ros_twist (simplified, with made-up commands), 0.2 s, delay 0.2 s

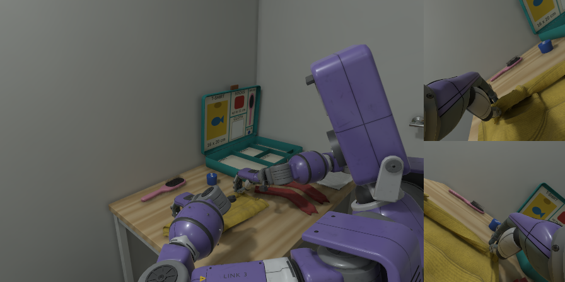R 639 -129 29, 45 3 -89, 89 4 45, 0, tips 16 44 122, 22 56 125, 4 56 125, -12 56 122. L 626 150 42, 37 0 -93, -93 0 -37, 9, tips 15 -34 125, 21 -57 125, 4 -59 125, -13 -58 122. Base. Camera -17 592 581, 71 -63 -33, -67 -74 -2

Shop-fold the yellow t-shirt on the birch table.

right_twist: {linear: {x: 0.004, y: 0.006, z: 0.005}, angular: {x: -0.03, y: 0.44, z: 0.00}}
right_gripper: {position: 0.017}
right_thumb: {thumb_x: 0.000, thumb_y: 0.000, thumb_z: 0.000}
right_index: {index_x: 0.001, index_y: 0.013, index_z: 0.000}
right_middle: {middle_x: 0.000, middle_y: 0.010, middle_z: 0.000}
right_ring: {ring_x: 0.000, ring_y: 0.013, ring_z: 0.000}
left_twist: {linear: {x: 0.010, y: -0.007, z: 0.001}, angular: {x: 0.02, y: 0.42, z: 0.00}}
left_gripper: {position: 0.019}
left_thumb: {thumb_x: 0.001, thumb_y: 0.005, thumb_z: 0.001}
left_index: {index_x: 0.001, index_y: -0.012, index_z: 0.000}
left_middle: {middle_x: 0.000, middle_y: -0.016, middle_z: -0.001}
left_ring: {ring_x: 0.000, ring_y: -0.013, ring_z: 0.000}
cmd_vel: {linear: {x: 0.000, y: 0.000}, angular: {z: 0.00}}
